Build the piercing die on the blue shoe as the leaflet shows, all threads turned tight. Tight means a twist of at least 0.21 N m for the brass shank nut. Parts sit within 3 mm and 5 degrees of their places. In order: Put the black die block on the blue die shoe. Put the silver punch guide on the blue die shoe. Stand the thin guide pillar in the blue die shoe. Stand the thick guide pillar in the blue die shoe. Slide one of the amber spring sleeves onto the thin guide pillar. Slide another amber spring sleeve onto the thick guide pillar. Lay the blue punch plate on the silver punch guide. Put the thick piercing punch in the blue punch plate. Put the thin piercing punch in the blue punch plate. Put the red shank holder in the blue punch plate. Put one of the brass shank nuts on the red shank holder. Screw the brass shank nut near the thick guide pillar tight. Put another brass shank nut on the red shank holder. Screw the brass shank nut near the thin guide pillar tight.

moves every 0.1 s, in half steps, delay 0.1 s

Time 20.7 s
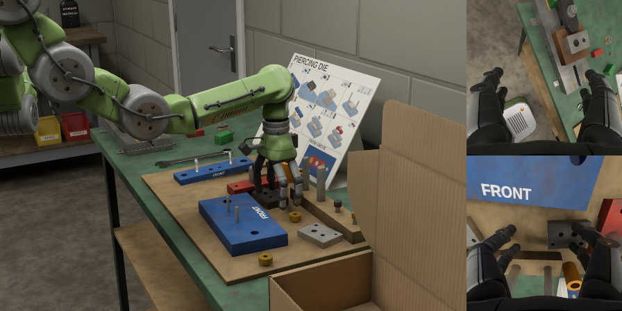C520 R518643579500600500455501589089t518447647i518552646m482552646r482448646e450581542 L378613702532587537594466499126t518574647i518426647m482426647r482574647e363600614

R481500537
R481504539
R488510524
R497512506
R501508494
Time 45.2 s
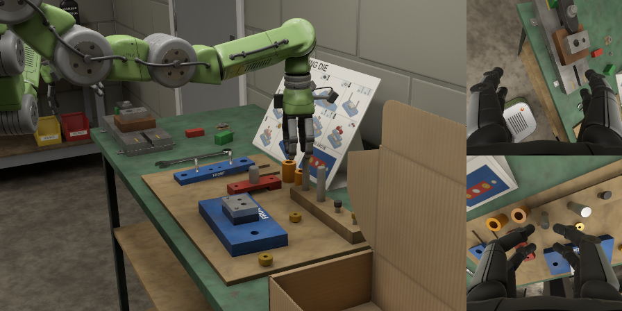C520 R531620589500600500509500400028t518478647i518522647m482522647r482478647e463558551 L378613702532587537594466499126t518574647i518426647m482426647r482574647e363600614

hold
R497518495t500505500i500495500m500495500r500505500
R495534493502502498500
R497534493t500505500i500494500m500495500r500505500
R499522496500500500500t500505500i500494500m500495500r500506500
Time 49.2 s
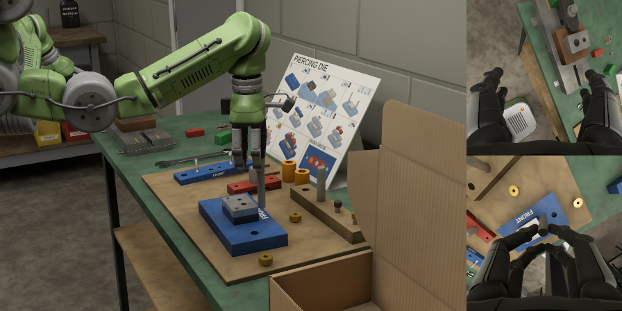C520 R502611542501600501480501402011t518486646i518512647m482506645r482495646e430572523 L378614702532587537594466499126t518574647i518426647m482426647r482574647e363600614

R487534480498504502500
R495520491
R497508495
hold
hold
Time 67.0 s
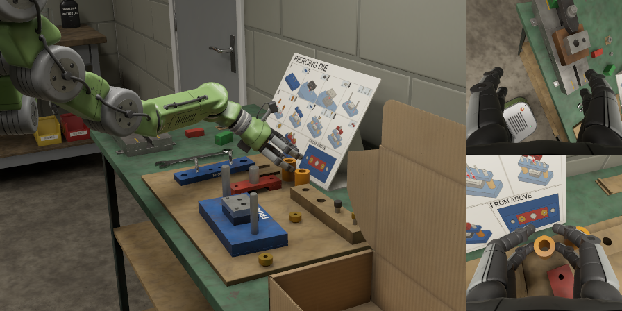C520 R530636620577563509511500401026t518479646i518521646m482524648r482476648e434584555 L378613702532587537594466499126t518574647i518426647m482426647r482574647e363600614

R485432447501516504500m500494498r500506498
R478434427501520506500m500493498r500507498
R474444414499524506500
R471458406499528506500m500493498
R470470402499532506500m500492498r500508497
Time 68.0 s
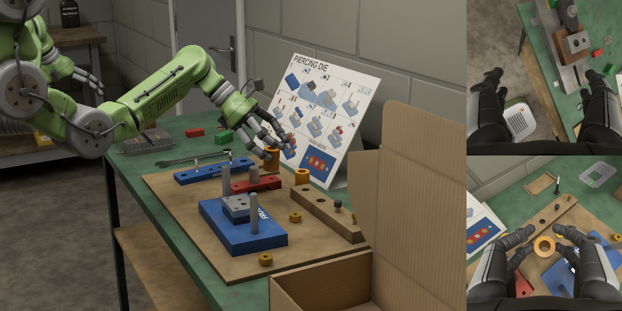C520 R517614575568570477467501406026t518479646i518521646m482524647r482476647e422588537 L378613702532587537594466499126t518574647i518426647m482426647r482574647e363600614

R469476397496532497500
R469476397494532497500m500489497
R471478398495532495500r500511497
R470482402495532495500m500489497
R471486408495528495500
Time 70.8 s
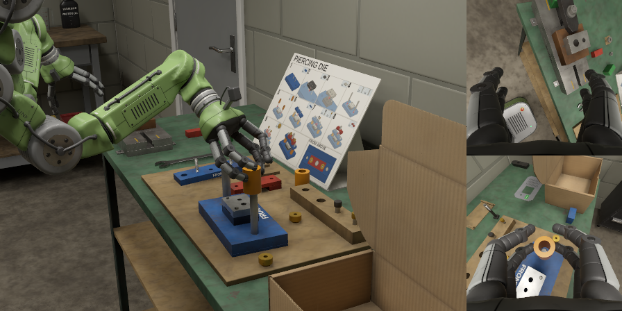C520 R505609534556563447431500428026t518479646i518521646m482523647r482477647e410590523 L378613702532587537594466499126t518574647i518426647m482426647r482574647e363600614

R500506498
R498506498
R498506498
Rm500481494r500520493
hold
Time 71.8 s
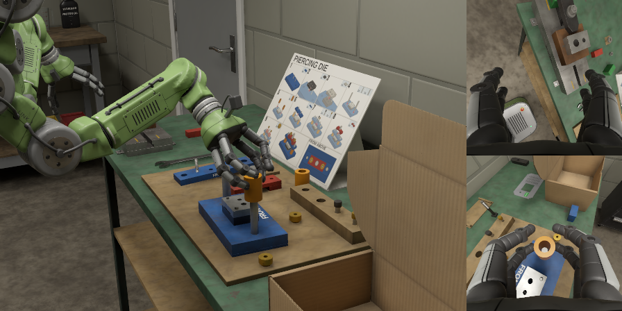C520 R505613534556563446431500428026t518479646i518521646m482523647r482477647e410591523 L378613702532587537594466499126t518574647i518426647m482426647r482574647e363600614

R500540498r500521492
R498542498
R498542498m500479493r500522492
R498540498
R498536498
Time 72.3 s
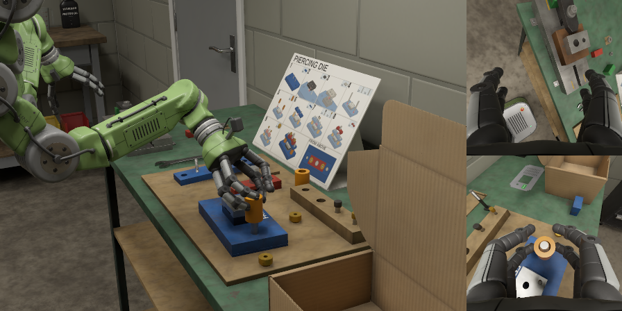C520 R505625534556563446431500428026t518479646i518521646m482523647r482477647e409593522 L378613702532587537594466499126t518574647i518426647m482426647r482574647e363600614

R498530500r500522492
R498522500m500478492
R498512498
hold
Rr500523491
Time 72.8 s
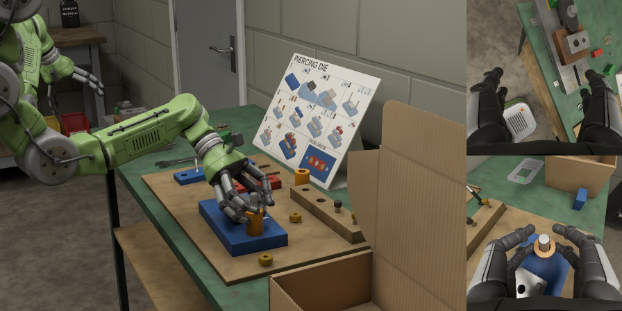C520 R505631534556563446431500428026t518479646i518521646m482523647r482477647e409595522 L378613702532587537594466499126t518574647i518426647m482426647r482574647e363600614

Rm500477492
hold
Rt500497500i500504500m500480492r500520492
Rt500491500i500509500m500486493r500514493
R498498500t500490500i500511500m500490494r500510494
R498496500m500492495r500508495
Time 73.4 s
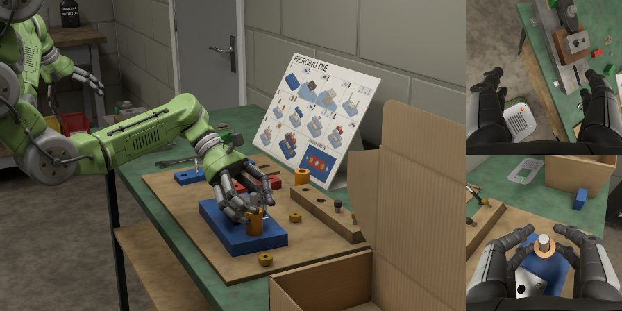C520 R505631534556563447431500428033t518475647i518524646m482523646r482477646e408595521 L378613702532587537594466499126t518574647i518426647m482426647r482574647e363600614

Rm500493497r500507497
R498498498m500495498r500505498
R498496498t500499500m500496499r500503499
R498482498m500498499r500502499
R498464500m500499500r500501500
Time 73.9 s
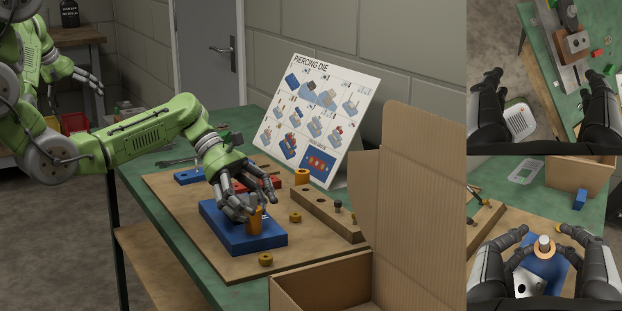C520 R505631534556563447431500428048t518468646i518532646m482524644r482476644e408595521 L378613702532587537594466499126t518574647i518426647m482426647r482574647e363600614

R501444504502498502500m500501500r500499500
R506434513501492504500m500502501r500498501
R516442537502480511500m500503501r500496501
R528460564505470517500m500504502r500494502
R539482580507462517500r500494501
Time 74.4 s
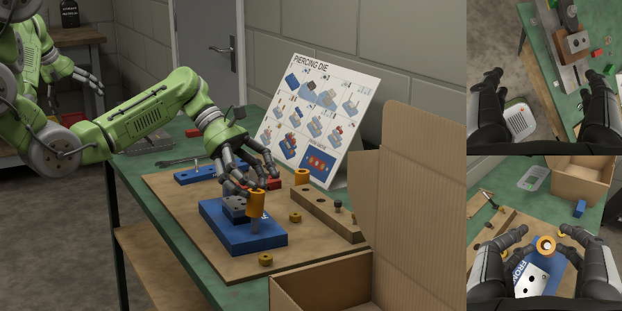C520 R507617539557566452437498422049t518467646i518533646m482530646r482474645e411592523 L378613702532587537594466499126t518574647i518426647m482426647r482574647e363600614

R546502589507456515500r500496501
R549516592508452514500m500475499
R553528592508450512500m500463499
R548528587509452508500m500492499r500499500
R542522586509452506500m500501500
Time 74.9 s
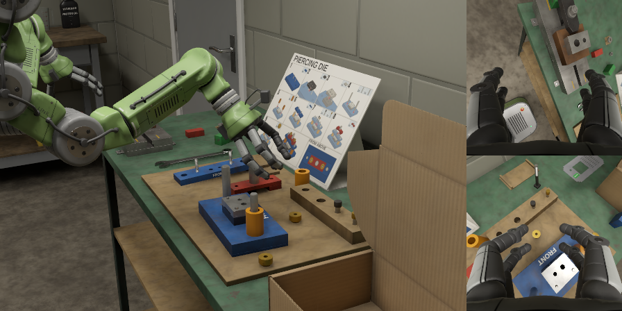C520 R517618563560577478472494404049t518467646i518533646m482530646r482468646e421589531 L378613702532587537594466499126t518574647i518426647m482426647r482574647e362600614

R536520583508450501500m500505501
R535520583507450497500
R536522583507452495500
R540524584507452493500
R539524582508454491500
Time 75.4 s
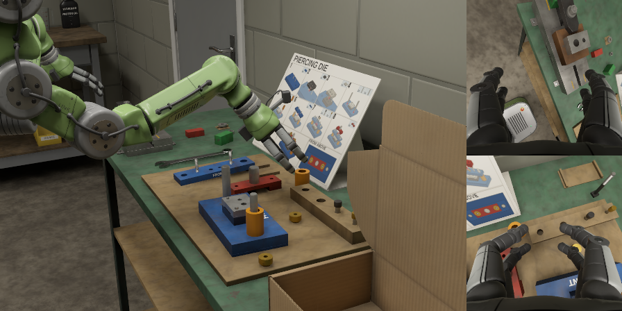C520 R529624587561578509517499401049t518467646i518533646m482532647r482468646e429588537 L378613702532587537594466499126t518574647i518426647m482426647r482574647e363600614

R536524575508458489500
R523526553506470491500
R511526528503482492500
R502518511
R500508500
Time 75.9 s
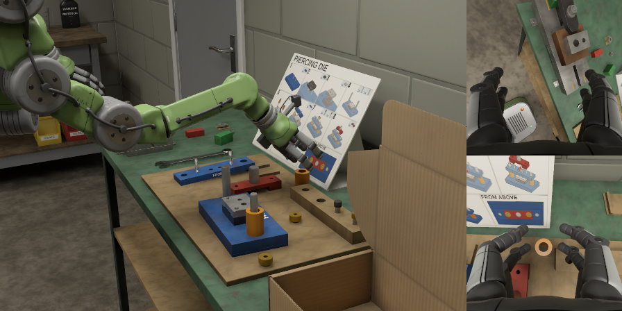C520 R537631605560573531546499411049t518467646i518533646m482532647r482467646e436586541 L379613702532587537594466499126t518574647i518426647m482426647r482574647e363600614

R498504498502498500500
hold
hold
hold
hold
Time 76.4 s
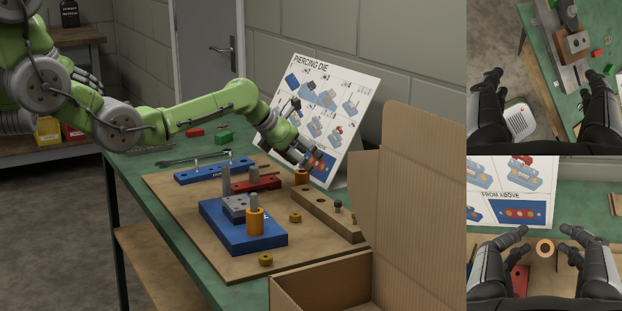C520 R537632606560573533548500412049t518467646i518533646m482532647r482467646e436587541 L378613702532587537594466499126t518574647i518426647m482426647r482574647e363600614

R498514498t500503500i500498500m500497500r500503500
R499530496t500508500i500492500m500492500r500508500
R499530496t500501500i500498500m500498500r500502500
R500520498t500505499i500492499m500492499r500507499
Rt500504500i500497500m500496500r500503500
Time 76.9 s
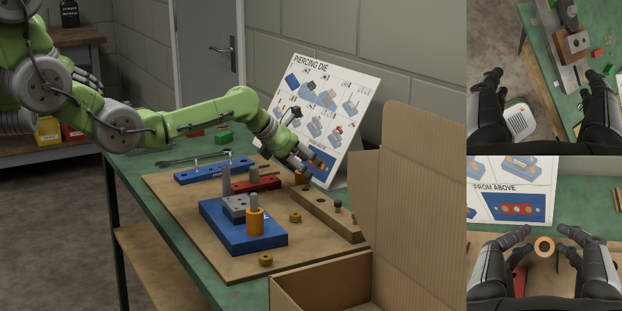C520 R537637606560573533548500412040t518472647i518528646m482527647r482472646e436587541 L378613702532587537594466499126t518574647i518426647m482426647r482574647e363600614

R498502498i500496500m500495500r500504500
Rt500504501i500496501r500504501
Rt500501499i500498499m500497499r500503499
Rt500504499i500493498m500492498r500508498
Rt500506497i500489496m500487496r500512496
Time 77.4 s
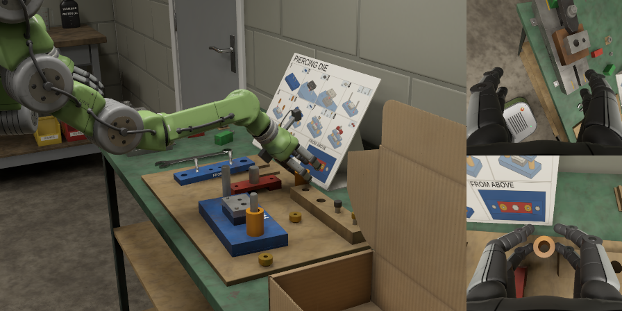C520 R537639606560573533548500412029t518477647i518523646m482524647r482475647e436588541 L378613702532587537594466499126t518574647i518426647m482426647r482574647e363600614

Rt500506498m500487496r500512496
hold
Ri500498500
R498494498t500499500i500501500m500489496r500511497
R498482498t500495503i500509504m500499501r500502501
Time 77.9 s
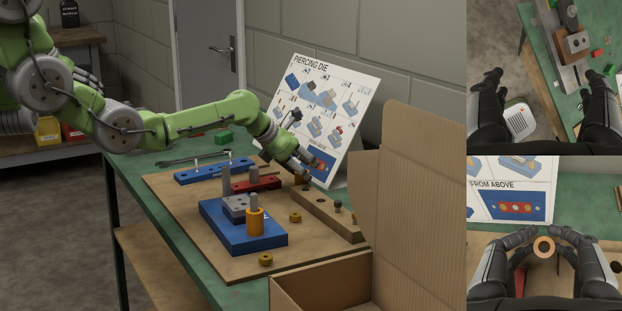C520 R537639606560573533548500412013t518484644i518512643m482523646r482477646e436588541 L378613702532587537594466499126t518574647i518426647m482426647r482574647e363600614

R498468498500502500500
R491454492500504500500m500498500r500503500
R480442486500508502500r500504500
R456444472499518504500m500496499r500505499
R436446459499528506500m500496499
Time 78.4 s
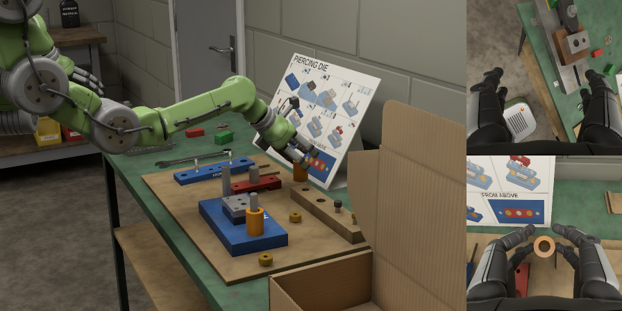C520 R535629604561573531545500411026t518479647i518521647m482524647r482476647e434587540 L378613702532587537594466499126t518574647i518426647m482426647r482574647e363600614

R425452453499534506500m500495499r500505499
R423454452497536504500r500506499
R423454450497536504500m500494499
R425454451498536502500m500494498r500506498
R425458451498536500500m500493498r500506498
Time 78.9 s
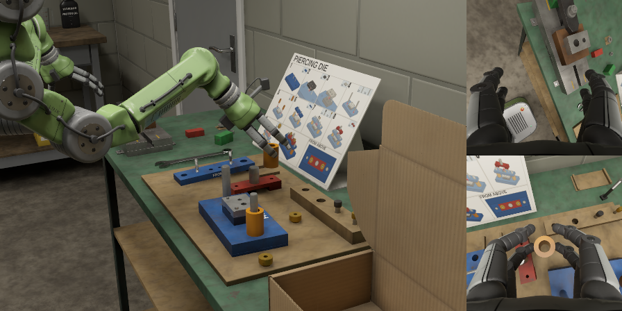C520 R516616592564576512517501401027t518479647i518521647m482524647r482477648e421589534 L378613702532587537594466499126t518574647i518426647m482426647r482574647e363600614

R423460450498536498500r500507498
R423466450499536496500m500492498r500507498
R429478453499534496500
R445496464499526496500r500508498
R466510476498516498500m500491498
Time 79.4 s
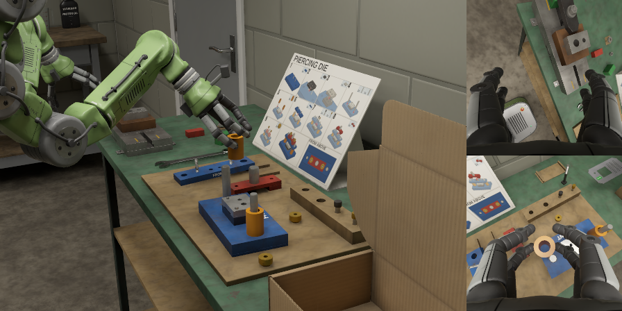C520 R496606578567573490485501401027t518479647i518521647m482524647r482477647e410589527 L378613702532587537594466499126t518574647i518426647m482426647r482574647e363600614

R484512487498508500500r500508497
R497508495m500491497r500509497
R500504498m500490497
hold
hold
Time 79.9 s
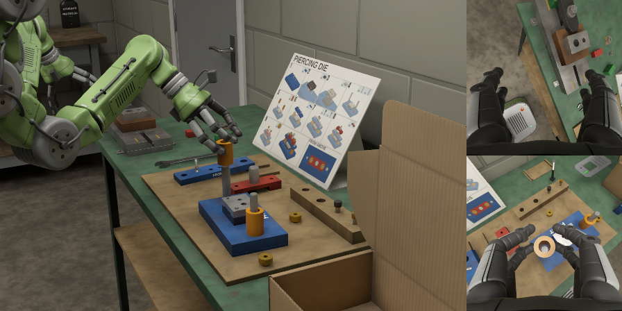C520 R492608575567573485478500403027t518479647i518521647m482523647r482477647e408589525 L378613702532587537594466499126t518574647i518426647m482426647r482574647e363600614

Rm500489497r500510497
hold
R498500498
Rr500511497
Rm500488496
hold
R498502498
R498506500m500488496r500512497
R498508500m500487496
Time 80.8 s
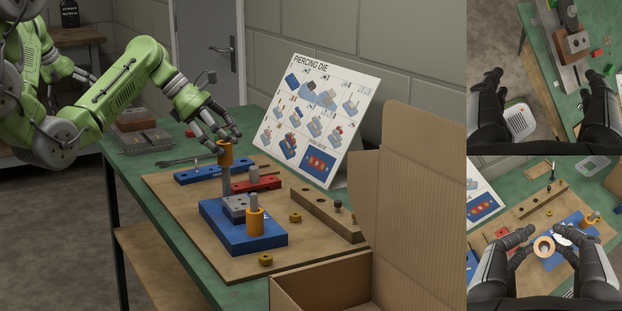C520 R492609575567573485478500403027t518479647i518521647m482523647r482477647e408589525 L378613702532587537594466499126t518574647i518426647m482426647r482574647e363600614

R498508498r500513496
R498506498
R498504498
R498502498m500487496r500514496
hold
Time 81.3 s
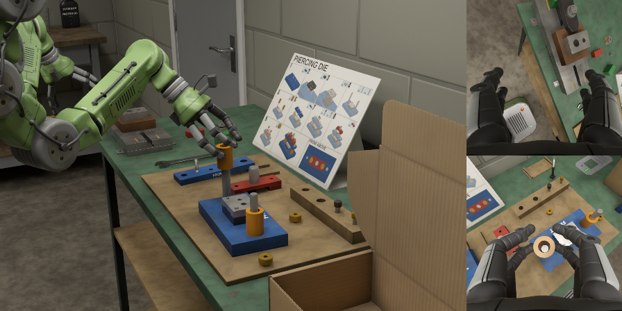C520 R492611575567573485478500403027t518479647i518521647m482523647r482477647e408590525 L378613702532587537594466499126t518574647i518426647m482426647r482574647e363600614

Rm500486496
hold
Rr500515496
R499506496r500515495
R499518496m500485496
R501530496r500515495
R498536498r500515495
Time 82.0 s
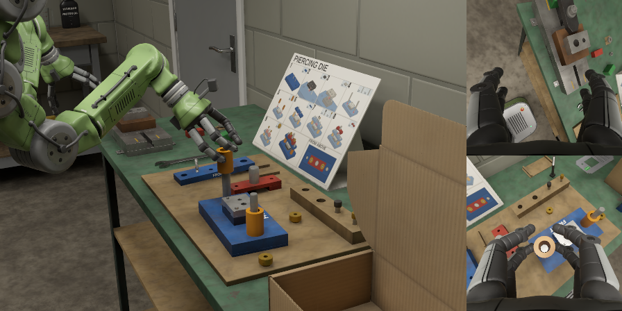C520 R492614575567573485478500403027t518479647i518521647m482523647r482477647e407590524 L378613702532587537594466499126t518574647i518426647m482426647r482574647e363600614

R498540498m500484495r500516495
R498542498
R498540498
R498540498
R498536498m500483495
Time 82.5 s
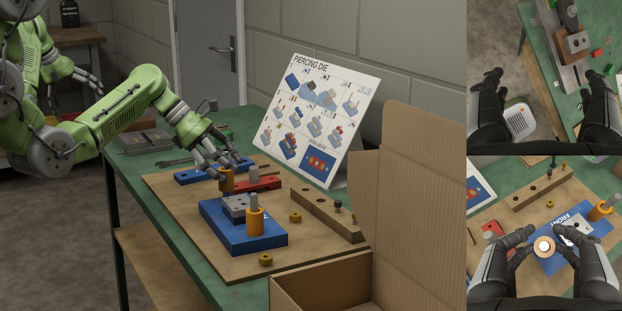C520 R492625575567573484477500403027t518479647i518521647m482523647r482477647e406593523 L378613702532587537594466499126t518574647i518426647m482426647r482574647e363600614

R498530498m500483494r500517495
R498520498
R498512498
Rm500483494
hold
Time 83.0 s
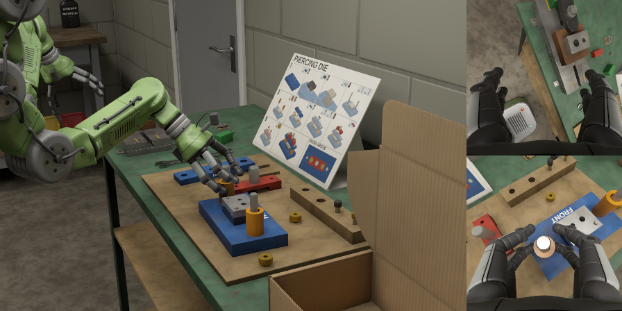C520 R492632575567573485478500403027t518479647i518521647m482523647r482477647e406594522 L378613702532587537594466499126t518574647i518426647m482426647r482574647e363600614

Rm500482494r500518494
hold
Rt500497500i500503500m500484494r500516494
Rt500492500i500508500m500491495r500510495
Rt500487500i500514500m500498497r500502497
R498496498t500484500i500517500m500506498r500494498
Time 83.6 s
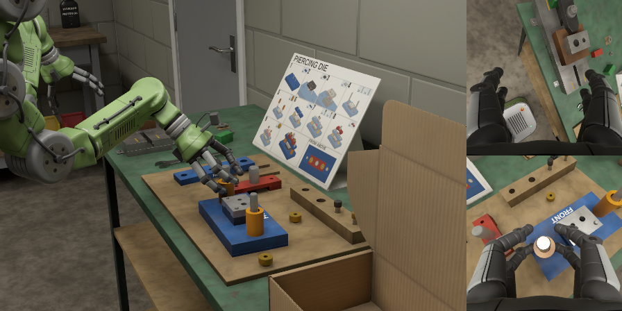C520 R492632575567573485478500403036t518473647i518526647m482523646r482477646e406594522 L378613702532587537594466499126t518574647i518426647m482426647r482574647e363600614

Rt500487500i500514500m500511499r500489499
Ri500509500m500514500r500487500
R498496498m500514502r500487502
R500482498m500510502r500490502
R500464500502502500500
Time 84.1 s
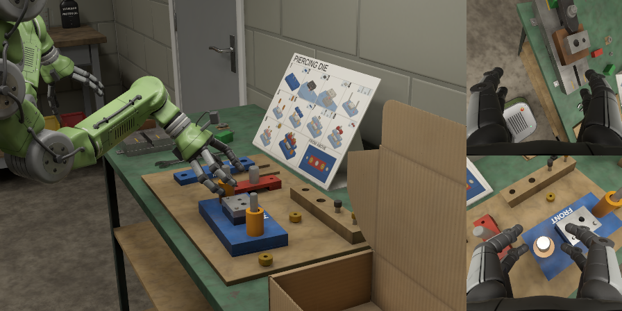C520 R492631575567573485478500403067t518458647i518542647m482539646r482462646e406594522 L378613702532587537594466499126t518574647i518426647m482426647r482574647e363600614

R497442508510510502500
R494426521520520503500
R494430537532536505500r500499500
R492446549541548509500
R491478553545552510500
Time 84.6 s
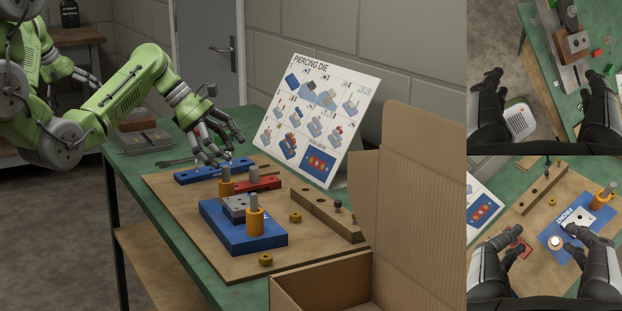C520 R490615581562578486458517411068t518458647i518542647m482542647r482458647e410591528 L378613702532587537594466499126t518574647i518426647m482426647r482574647e363600614

R493506554545554510500
R493518554543558511500
R491520553540558513500
R489520553536558512500
R489520553536560512500
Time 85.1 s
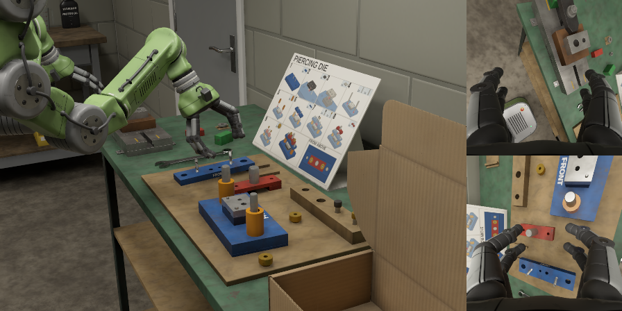C520 R488617597546588490418538457068t518458647i518542647m482542647r482458647e418588541 L378613702532587537594466499126t518574647i518426647m482426647r482574647e363600614

R491520553534562512500
R491520553532562514500
R491520553530562515500
R491520553528564515500
R491520553524566514500
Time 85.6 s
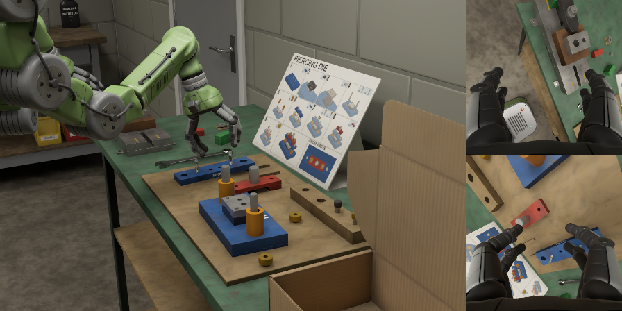C520 R485624613529595494407530522068t518458647i518542647m482542647r482458647e425585553 L378613702532587537594466499126t518574647i518426647m482426647r482574647e363600614

R489520553524566516500
R489522553521566518500
R491528551517566517500
R493540552515564517500
R492552547513558516500
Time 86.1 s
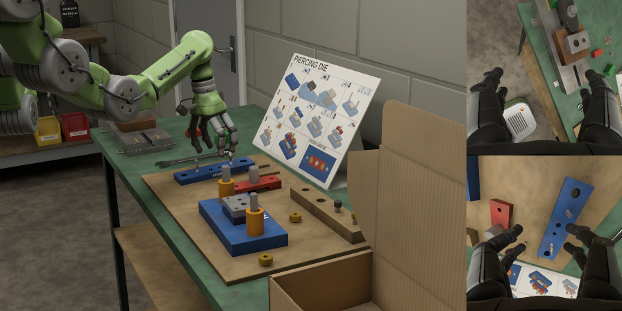C520 R482631628511599498436509577068t518458647i518542647m482542647r482458647e432579564 L378613702532587537594466499126t518574647i518426647m482426647r482574647e363600614

R495552532510542512500
R497542516505524505500
R497526504
hold
R499502496
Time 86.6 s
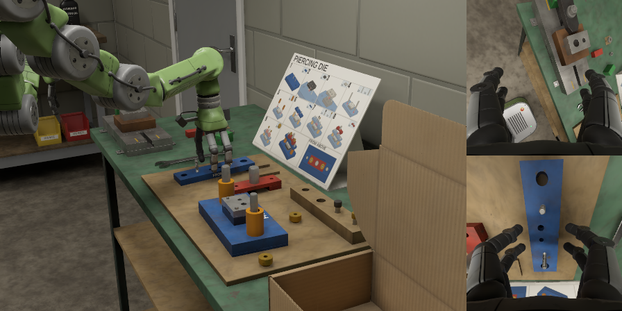C520 R480642635504600501459501591068t518458647i518542647m482542647r482458647e436575570 L378613702532587537594466499126t518574647i518426647m482426647r482574647e363600614

R501500496502500500500
hold
hold
R498508498t500503500i500497500m500497500r500503500
R500516498t500505500i500495500m500495500r500505500
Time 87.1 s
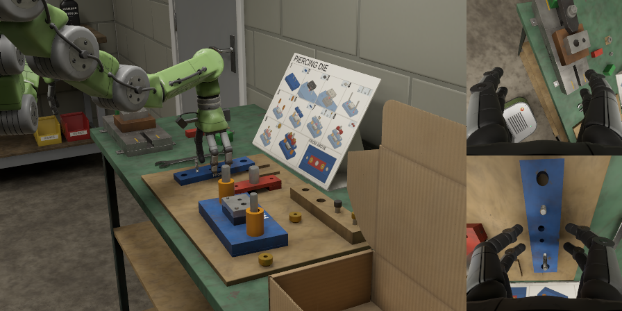C520 R481643635504600502459500591068t518458647i518542647m482542647r482458647e436575569 L378613702532587537594466499126t518574647i518426647m482426647r482574647e363600614

R500516498
R500514498t500505500i500495500m500495500r500505500
R499512496502500500500t500505500i500495500m500495500r500505500
R499508496t500505500i500495500m500495500r500505500
Rt500501500i500495500m500495500r500505500
